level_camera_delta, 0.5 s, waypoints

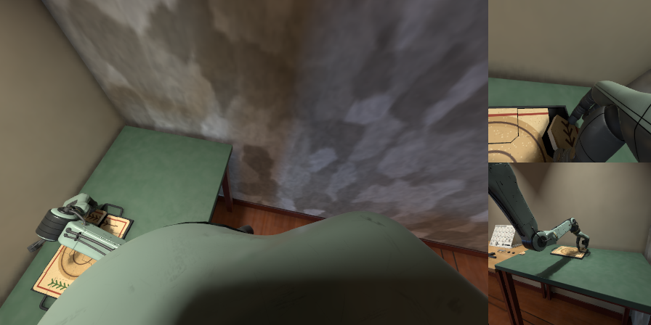R -579 801 249, 0 100 -1, -57 1 82, 30, tips 20 22 148, 19 89 150, 8 54 76, -14 52 67. Base. Camera 849, 0 85 53, 100 0 0

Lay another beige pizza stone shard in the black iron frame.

R500505500501499500485t500510499i502489498m500500500r500500500 B500500500
